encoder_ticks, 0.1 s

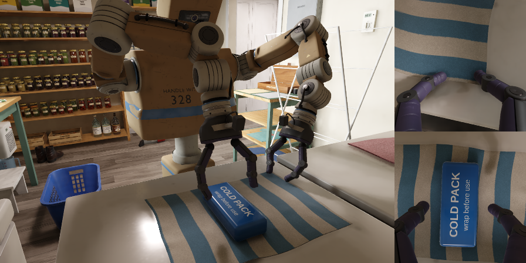R joints 121 11 -116 86 -68 7 -97, 524 -161 66, 37 -5 -93, -13 -99 0, 90, tips 0 -56 146, 0 51 147. L joints 121 13 -141 91 -8 25 -171, 465 48 16, 5 -55 -84, -99 -10 0, 41, tips 0 29 146, 0 -29 147. Torso joints 403. Base. Camera 889 -436 332, -83 46 -30, 49 87 -3
3422,2168,729,3029,1269,2122,940,90,0,-56,146,0,51,147,3419,2194,440,3085,1959,2338,102,41,0,29,146,0,-29,147,403,0,0,2048

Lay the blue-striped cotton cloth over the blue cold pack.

3424,2166,729,3024,1267,2127,937,88,0,-53,146,0,53,147,3417,2193,440,3083,1958,2339,102,41,0,29,147,0,-29,147,403,0,0,2048
